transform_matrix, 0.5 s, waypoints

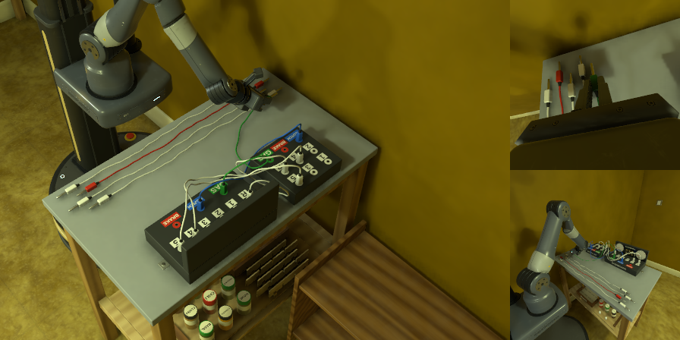R 474 287 844, 0 78 -63, 100 1 2, 13. Base. Camera 1470 -730 2144, -47 46 -75, 68 73 2
matrix: -0.020 1.000 0.000 0.474 0.628 0.013 0.778 0.287 0.778 0.015 -0.629 0.844; gripper: 0.013
base: 0.000 0.000 0.000

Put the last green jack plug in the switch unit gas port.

matrix: -0.369 0.929 0.021 0.487 0.789 0.301 0.536 0.260 0.491 0.214 -0.844 0.939; gripper: 0.000
